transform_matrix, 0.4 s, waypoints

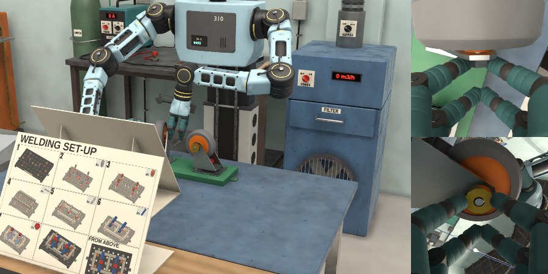R 419 -104 915, -22 97 6, -54 -17 82, 20, tips 18 -18 130, 19 18 131, -19 7 129, -19 -3 129. L 376 -12 906, 3 -17 -98, -97 -26 1, 12, tips 18 13 130, 19 -15 131, -19 -3 130, -19 6 130. Base. Camera 1913 783 1495, -86 -38 -33, -41 91 1
right matrix: -0.812 -0.540 -0.223 0.419 -0.153 -0.171 0.973 -0.104 -0.564 0.824 0.057 0.915; gripper: 0.020; thumb: 0.018 -0.018 0.130; index: 0.019 0.018 0.131; middle: -0.019 0.007 0.129; ring: -0.019 -0.003 0.129
left matrix: 0.254 -0.967 0.033 0.376 -0.952 -0.256 -0.170 -0.012 0.172 0.012 -0.985 0.906; gripper: 0.012; thumb: 0.018 0.013 0.130; index: 0.019 -0.015 0.131; middle: -0.019 -0.003 0.130; ring: -0.019 0.006 0.130
base: 0.000 0.000 0.000

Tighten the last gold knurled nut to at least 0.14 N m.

right matrix: -0.814 -0.537 -0.222 0.419 -0.154 -0.170 0.973 -0.104 -0.560 0.827 0.056 0.915; gripper: 0.024; thumb: 0.018 -0.021 0.130; index: 0.019 0.021 0.131; middle: -0.019 0.010 0.129; ring: -0.019 -0.007 0.129
left matrix: 0.252 -0.967 0.038 0.377 -0.952 -0.255 -0.168 -0.011 0.172 0.006 -0.985 0.906; gripper: 0.000; thumb: 0.019 -0.008 0.120; index: 0.022 0.023 0.104; middle: -0.019 0.029 0.105; ring: -0.019 -0.027 0.106
